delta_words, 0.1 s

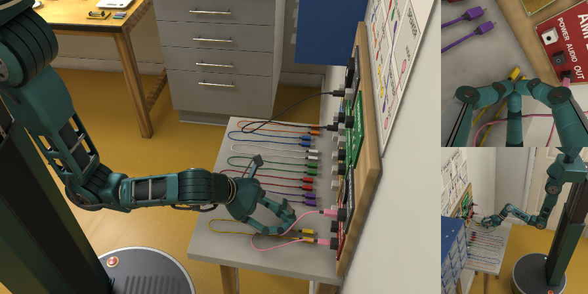R 104 708 488, 83 53 -19, 6 -42 -90, 4, tips 0 -11 153, 9 5 152, -9 5 152. Camera 746, -4 69 72, 100 6 0

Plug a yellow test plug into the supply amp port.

R right 9 down 4 near 1 cw 1 open 12t500492500i507504500m493504500
